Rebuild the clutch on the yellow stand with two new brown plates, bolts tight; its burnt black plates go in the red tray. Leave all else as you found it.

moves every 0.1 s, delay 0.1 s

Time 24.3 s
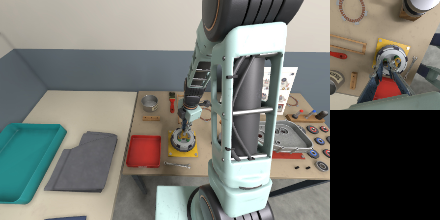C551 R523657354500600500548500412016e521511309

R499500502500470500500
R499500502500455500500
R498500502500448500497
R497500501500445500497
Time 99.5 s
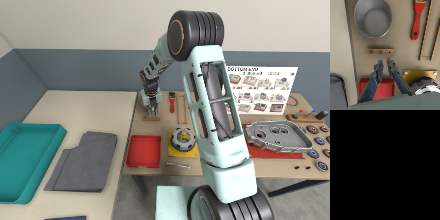C551 R480664381499600500598501521016e512532330

R529479465499533500500
R531481464499535500500
R531482464499535500500
R532484464499535500500
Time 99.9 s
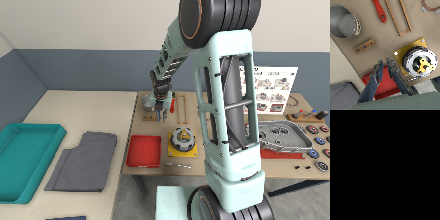C551 R495654364499600500593502464016e517515313

R531486464499535500500
R531488463499535500500
R530495465498533499500
R527502468498531499500
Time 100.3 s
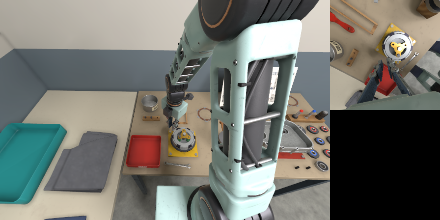C551 R509649348499600500563501422016e520507300

R517510480499520500500
R508516491500509500500
R502517498
R500514500
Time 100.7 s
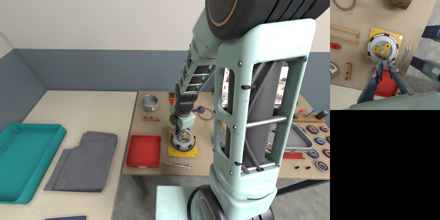C551 R513654342499600500546501411016e521506300

R500508500
hold
hold
hold
R500499500500500500484
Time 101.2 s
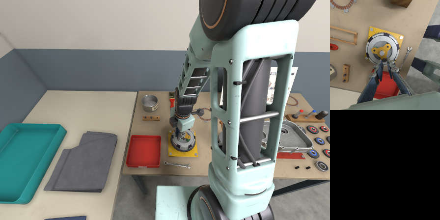C551 R513657342499600500547500412016e520508303

hold
R500500500
hold
hold
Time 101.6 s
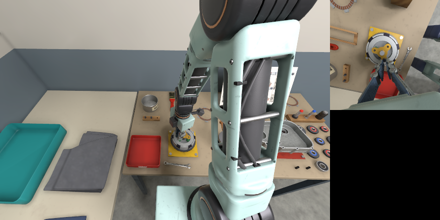C551 R513657342499600500547500411009e520508303

hold
R500500500500495500500
R500500500500486500500
R501501499500475500500
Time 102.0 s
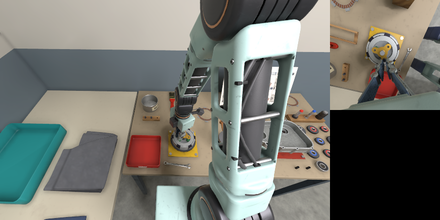C551 R513657342499600500552500414009e520508303

R502501499500467500500
R502501499500462500500
R502501499500460500500
R502501500500461500500
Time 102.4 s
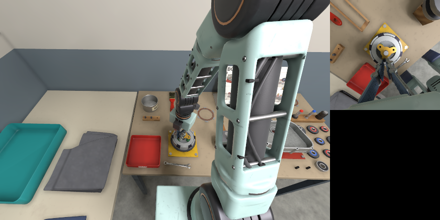C551 R514657341499600500587501450009e524508304

R502501500500461500500
R501501501501470500500
R500501501501486500500
R499501501500496500500
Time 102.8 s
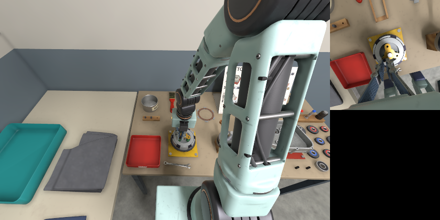C551 R515657341499600500600501496009e528508304

hold
hold
R498501501500519500510
R497501501500539500507
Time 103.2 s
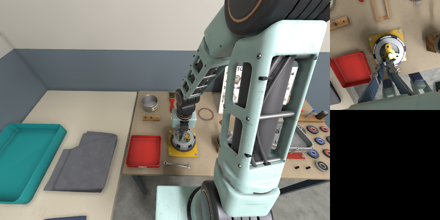C551 R515657341499600499599501487009e527508304

R496501502500550500500
R497500502500556500500
R497499503500557500500
R498500503500558500500
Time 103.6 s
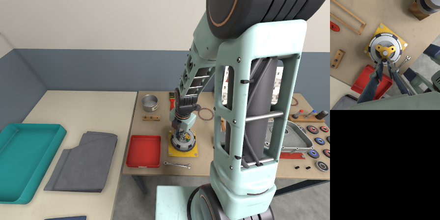C551 R514657342499600500567500426016e522508304

R499500503500558500500
R499500503500559500500
R500500504500558500500
R501500504500553500500e489502500
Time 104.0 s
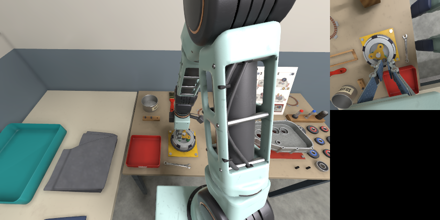C551 R513657343499600500485500401016e515509303

R501500502500533500500e495501500
R501500500500512500500
hold
hold
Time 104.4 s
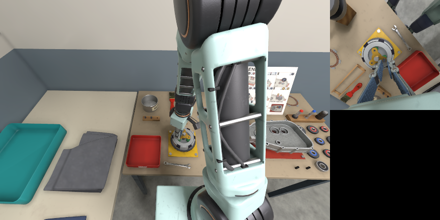C551 R514657344499600500447499415016e511510303

R499500500500494500492
R499500499500485500500
R500500499500469500500
R500500497500455500500
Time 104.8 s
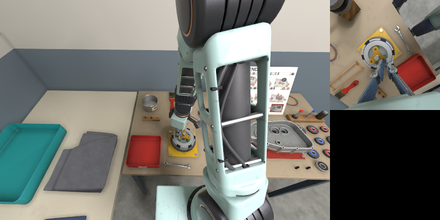C551 R513657344499600500469500405009e513509303

R500500496500447500500
R501500496500446500497
R502500497500446500500
R502500497500445500500
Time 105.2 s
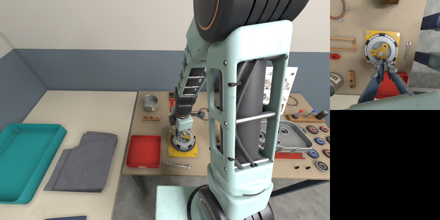C551 R513657342499600500539500408009e518509303

R503500498500445500500
R503500499500446500500
R503500500500450500500
R502500500500456500500
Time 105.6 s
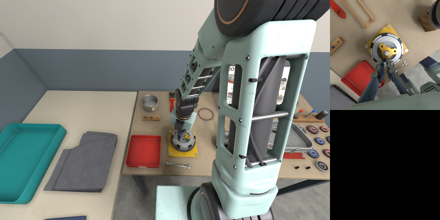C551 R515657341499600500597501474009e526508304

R501500501500474500500
R500500501500491500500
hold
hold
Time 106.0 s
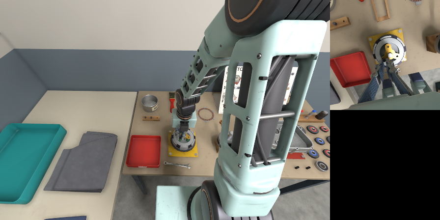C551 R515657341499600499600501498009e528508304

R498500501500520500507
R497500502500539500500
R496500502500551500500
R497500502500556500500
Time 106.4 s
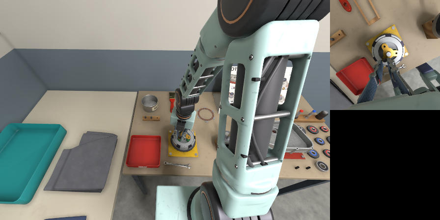C551 R514657341499600500592501461016e526508304

R497500502500558500500
R498500503500557500500
R499500503499558500500
R499500503499559500500
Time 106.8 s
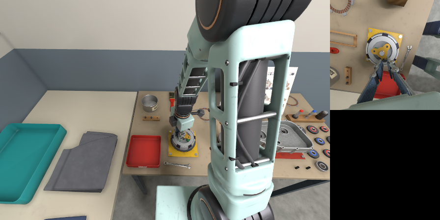C551 R513657343499600499518500402016e517509303

R500500503500558500500
R501500503500554500500e488502498
R501500502500534500500
hold
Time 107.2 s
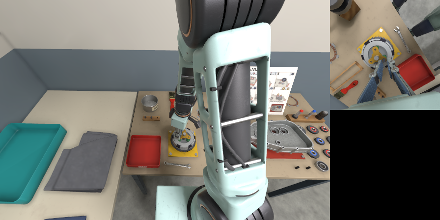C551 R514657344499600499451499413016e512509303

hold
hold
R500500500500494500492
R499500499500486500500
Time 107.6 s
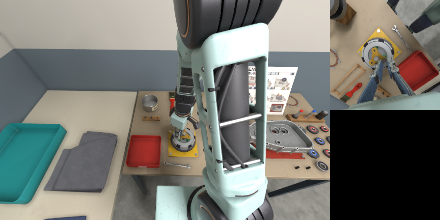C551 R514657344499600500448499414016e511510302

R499500498500470500500
R499500497500455500497
R500500496500447500500
R501500496500445500500
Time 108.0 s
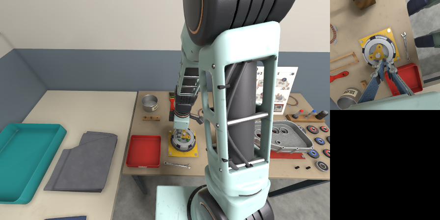C551 R513657343499600500498499400009e514509303

R501500497500445500500
R502500497500445500500
R503500498500445500500
R503500499500446500500
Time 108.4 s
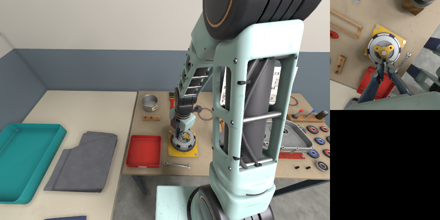C551 R514657342499600500572500431009e521508303

R503500499500449500500
R502500500500456500500
R501500501500474500500
hold
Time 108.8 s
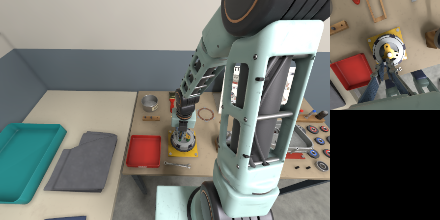C551 R515657341499600499600501494009e527508304

hold
hold
R498500501500519500507
R497500501500539500500
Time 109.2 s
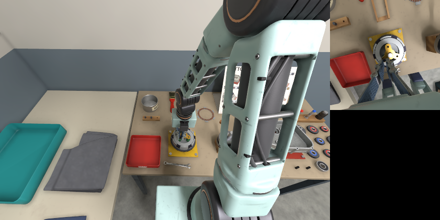C551 R515657341499600499599501488009e527508304

R496500502500551500500
R497500502500556500500
R498500502500558500500
R498500503500558500500e488501499
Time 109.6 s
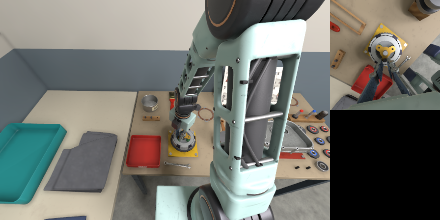C551 R514657342499600500559500419016e520508303

R498500503500558500500
R499500503500559500500
R500500503500558500500
R501500504500553500500
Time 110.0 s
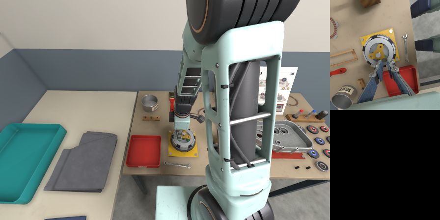C551 R513657343499600500475499403016e514509303

R501500503500533500500
R500500501500511500500
hold
hold
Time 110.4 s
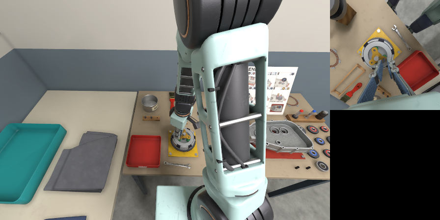C551 R513657344499600500447499415016e511510302

R500500499500494500492
R500500499500486500500
R500500498500470500500
R499500497500455500500
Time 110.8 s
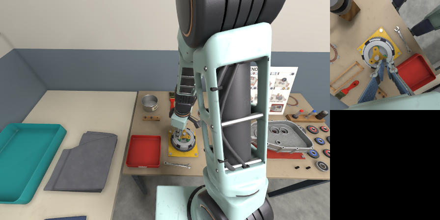C551 R513657344499600500469499405010e513509302

R500500496500447500497
R500500496500444500500
R501500497500445500500
R502500497500446500500
